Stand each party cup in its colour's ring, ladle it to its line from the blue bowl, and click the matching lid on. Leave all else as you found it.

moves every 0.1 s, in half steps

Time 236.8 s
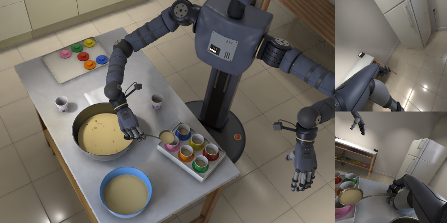C553 R496838467543587474525461411003t514542624i524563625m506555625r490541561l479541555e470822578 L632795408500600500497500600096t515512623i521394624m504394625r487393622l472396602e692770480

hold
hold
R504494501497500505500
R509486504495500513500
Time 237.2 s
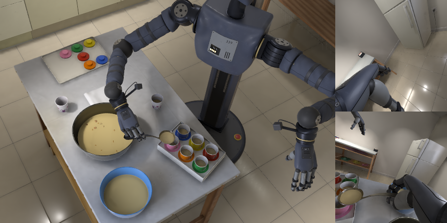C553 R496837467541587473526461412003t514542624i524563625m506555625r490541561l479541555e470821578 L631795408500600500497500600096t515512623i521394624m504394625r487393622l472396602e692770480

R515480508493500519500
R518478509493500521500
R519480507495500519500
R515484506496500516500
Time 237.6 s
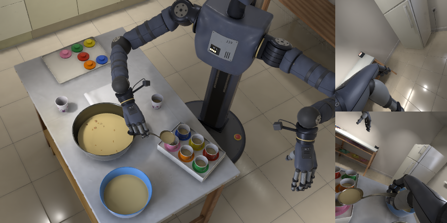C553 R499834468529591469531461413003t514542624i524563625m506555625r490541561l479541555e468819579 L632795408500600500497500600096t515512623i521394624m504394625r487393622l472396602e692770480

R513486505495498513500
R513484505495498513500
R513484505496500516500
R513486505497502514500
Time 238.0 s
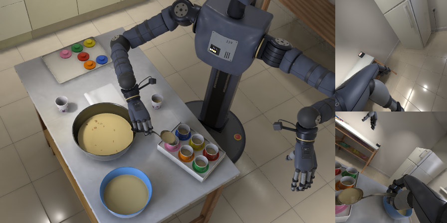C553 R502830469517593466537462415003t514542624i524563625m506555625r490541561l479541555e467817579 L631795408500600500497500600096t515512623i521394624m504394625r487393622l472396602e692770480

R513486505495500513500
R515486506495500513500
R517486504496500516500
R519486505496500517500
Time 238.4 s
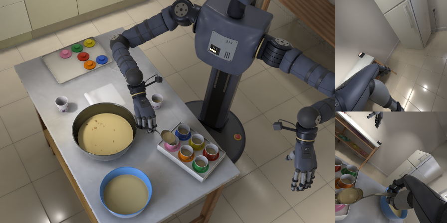C553 R505828470508593463540463416003t514542624i524563625m506555625r490541561l479541555e467816579 L631795408500600500497500600096t515512623i521394624m504394625r487393622l472396602e692770480

R521484507494500517500
R523484508494500517500
R522486510493500519500
R524486510493500519500
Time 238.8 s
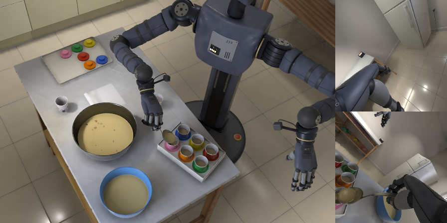C553 R509824471493591458545466418002t515542624i524563625m506555625r490541561l479541555e467816577 L632795408500600500497500600096t515512623i521394624m504394625r487393622l472396602e692770480

R527486509495500519500
R529486509495500521500
R531488510492500523500
R531490510492500523500
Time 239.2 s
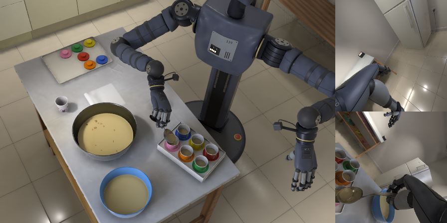C553 R515821473478586454551470419002t515542624i524563625m506555625r490541561l479541555e468816573 L632795408500600500497500600096t515512623i521394624m504394625r487393622l472396602e692770480

R529490509493500519500
R521492507496500516500
R511496505498498510500
hold
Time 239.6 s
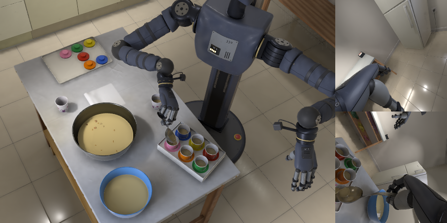C553 R519819474468581451554473420002t515542624i524563625m506555625r490541561l479541555e470816570 L632795408500600500497500600096t515512623i521394624m504394625r487393622l472396602e692770480

hold
hold
hold
hold
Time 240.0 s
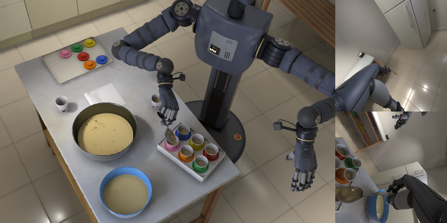C553 R519819475468581451555474421002t515542624i524563625m506555625r490541561l479541555e470816570 L631795408500600500497500600096t515512623i521394624m504394625r487393622l472396602e692770480

hold
hold
R490502498502500492500
R481504493506500485500
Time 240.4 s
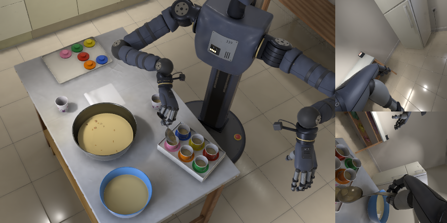C553 R519820474470582452554473420002t515542624i524563625m506555625r490541561l479541555e469816571 L632795408500600500497500600096t515512623i521394624m504394625r487393622l472396602e692770480

R471508491508500475500
R464510489510500469500
R460514488510500467500m501500500
R462516486511502466500
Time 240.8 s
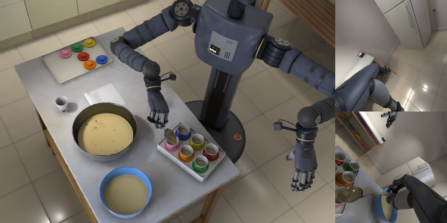C553 R512822472489590458548467418002t515542624i524563625m506556625r490541561l479541555e467815576 L632795408500600500497500600096t515512623i521394624m504394625r487393622l472396602e692770480

R461514482510504467500
R458510477507504473500
R454506470506508477500
R453504464505512479500
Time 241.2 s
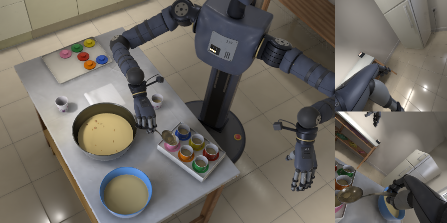C553 R504825468506593463538463415002t515542624i524563625m507556625r490541561l479541555e467815577 L632795408500600500497500600096t515512623i521394624m504394625r487393622l472396602e692770480

R457500465504512483500
R466500471503510486500e502492484
R478500482502506492500
R490500491501502496500
